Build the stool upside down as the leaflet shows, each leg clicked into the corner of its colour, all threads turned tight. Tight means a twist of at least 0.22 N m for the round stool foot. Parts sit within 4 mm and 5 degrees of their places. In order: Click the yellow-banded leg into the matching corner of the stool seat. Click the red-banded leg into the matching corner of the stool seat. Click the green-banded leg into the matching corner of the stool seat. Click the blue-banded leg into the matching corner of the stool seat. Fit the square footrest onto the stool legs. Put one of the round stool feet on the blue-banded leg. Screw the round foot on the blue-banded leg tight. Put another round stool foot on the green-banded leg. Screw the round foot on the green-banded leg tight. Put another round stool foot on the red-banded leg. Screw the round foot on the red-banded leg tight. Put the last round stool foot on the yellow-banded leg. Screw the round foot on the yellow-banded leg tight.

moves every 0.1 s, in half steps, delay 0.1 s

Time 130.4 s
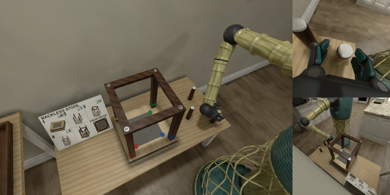C553 R644771409567570524535499406075e633636466

R500498498500500500460
R500500498502500500465
hold
R500500500500500500500
hold
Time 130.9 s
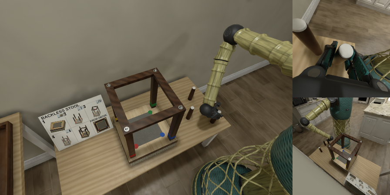C553 R644770409567570525535499406032e633636466

hold
R500476500
R500450502500502500500
R496432500500506500500
R491424495500510500500
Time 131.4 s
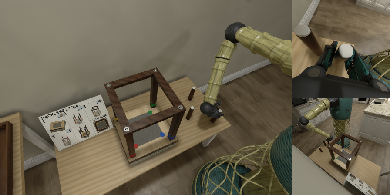C553 R644767409567571524535499406032e636633467

R477414487500520500500
R468404482502530498500e554454517
R462400477502536498500
R462400477500538498500
R459398475500538498500
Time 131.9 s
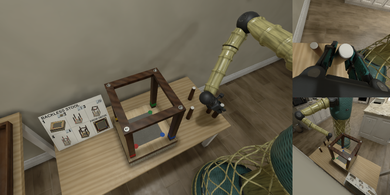C553 R638742406570571510515500401032e650620472

R461400475502538498500
R459400475502538498500
R459400475500538500500
R457400475500540500500
R457400473500540498500
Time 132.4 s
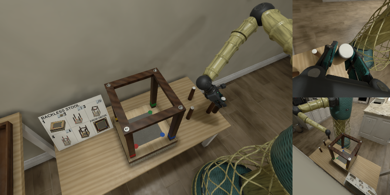C553 R627715399569571486480501402032e665610474

R455404472500538498500
R449406472502538500500
R445406469502540500500
R444410467500540500500
R440414466500538500500
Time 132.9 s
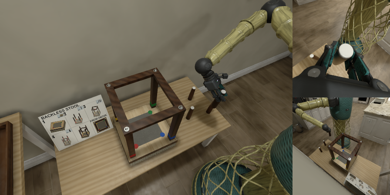C553 R614689392560572465446503416032e675606474

R438416466500538500500
R434418464500540500500
R430420461500540500500
R428424461500538500500
R424426460500538502500
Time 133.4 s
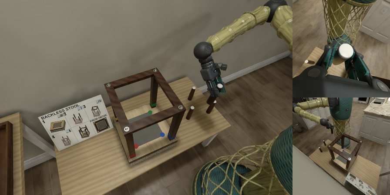C553 R599669384545573448422503437032e674605474

R422426460502540502500
R423428458502540502500
R421434458500538502500
R416440460498538502500
R412450461496540501500
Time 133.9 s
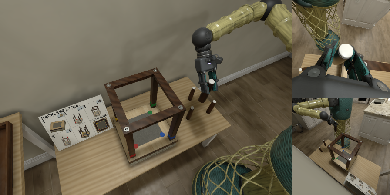C553 R577648373522574437404503471032e665603474

R408462462496540503500
R411476467494534503500
R421486472494528503500
R436494480494522503500
R457498487496516503500e478512499
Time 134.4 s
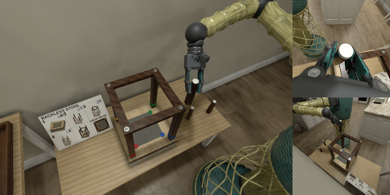C553 R554639364500572430400502502032e652600473

R479500493498510502500
R492500497
hold
hold
hold
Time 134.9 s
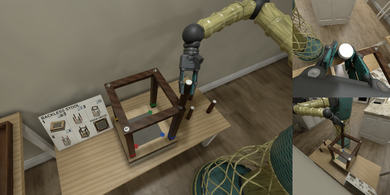C553 R548639362494570429400501509032e649601473

hold
R500502498
R499504494
R499506490502500502500
R499508490
R501508494
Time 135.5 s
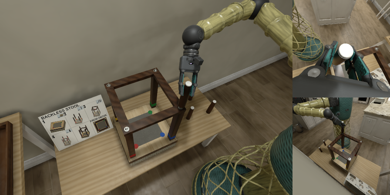C553 R548640361493571430400500509032e649601473

R500510498
R500510498
R500510498
R500510498
R500510500
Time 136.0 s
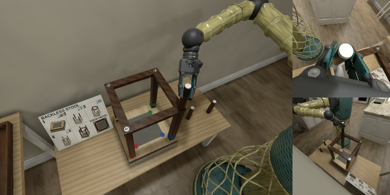C553 R548643361493571430400500509032e648602473

R500508500
hold
hold
R500502498500500500518
R500502498
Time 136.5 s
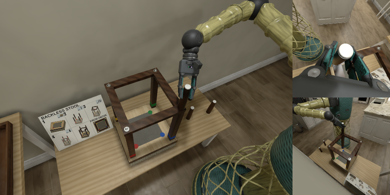C553 R548644361493571430400500509032e648602473

hold
hold
R500500498502500500500
R500500498512500499500
R500500500527500497500
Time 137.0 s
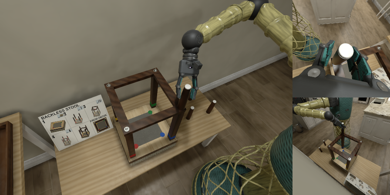C553 R548645361493572431400500509051e648602473

R500500500535502496500
R500500498535502496500
R500500500535500496500e445488487
R500500500535500496500
R498502500535500496500
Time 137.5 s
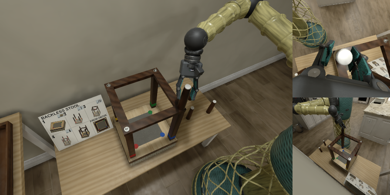C553 R548645361496589455400500510051e638598471

R500500500537500496500
R500498500537500496500
R500498500535500496500
R500500500535500496500
R500500500535496496494
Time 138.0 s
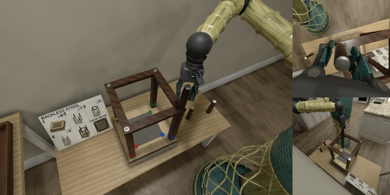C553 R548645362498599486400500510051e623592467

R500498498522462499500e458488483
R500500498508424499500
R502500500502404500500
R500498500502400500500e498506502
R500500498502400500500
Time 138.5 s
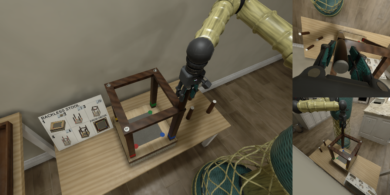C553 R548645362500600499407500463045e614589463

R498500498500400500500
R500500498500400500500e502504502
R502500500500398500500
R500500498500398500500e498508500
R500498498500400500500
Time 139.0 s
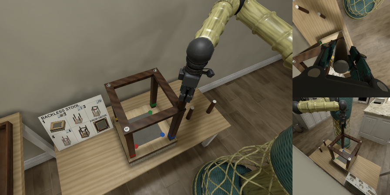C553 R548645362500600499485499401045e613591463

R500500498502400500500
R500500500502400500500e498504500
R500498498500414500500
R500498498500454500500
hold
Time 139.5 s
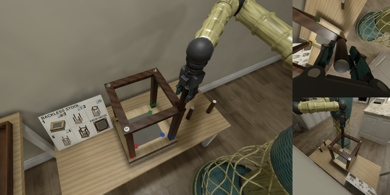C553 R548645362501600499564499423045e613592463

hold
hold
hold
R500500500500524500483
R500500500500550500500
R500500498500576500500e500502502
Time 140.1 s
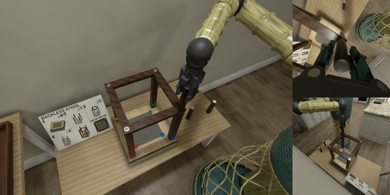C553 R548645362500600500560499420041e613591463

R500500498500594500500
R500500498498602500500
R500500498498602500500
R500500498500602500500e500502500
R500500498500604500500
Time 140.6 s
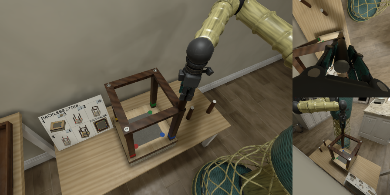C553 R548645362500600500480500402031e613590463

R500500498498604500500
R500500496498606500500
R500500496500604500500e500496500
R499500496500602500500
R499500496498602500500e500502500
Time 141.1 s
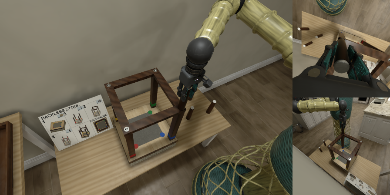C553 R548646362500600500407500462031e614589463

R499500496498604502500
R499500496500606502500
R499500496500604500500
R499500496498604500500e502498500
R498500498498604502500
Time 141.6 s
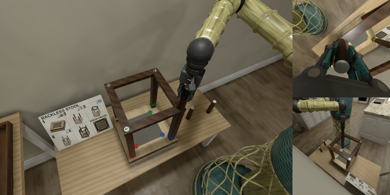C553 R548646362501600500416501555031e614588463

R498500498500602502500e500498500
R498500498500604500500
R498500498500606500500
R498500498500604500500e498502500
R498500498500602500500
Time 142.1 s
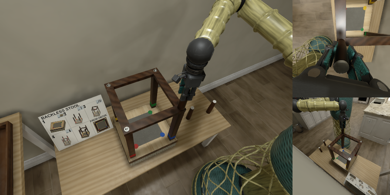C553 R548646362500600500499500600031e614587463

R498500498498604500500
R498500498500604500500
R498500498500606502500e502496500
R498500498500604502500
R498500498498602500500
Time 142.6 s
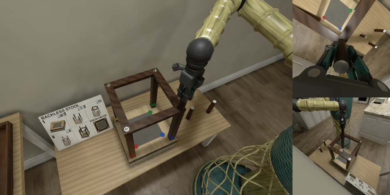C553 R548646362500600500582500557031e614586463

R498500498498604500500e502496500
R498500498500594500514
R498500498500538500500
R498500498500474500500
R500498498500430500500e500508502
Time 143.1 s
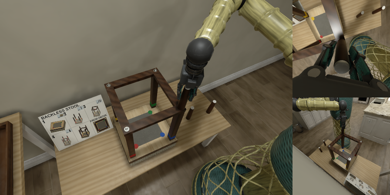C553 R548646362500600500598499482041e614584462

R500498498500408502500
R500500500502400502500
R500500500502400500500e498506500
R500500498500400500500
R500500498500400500500
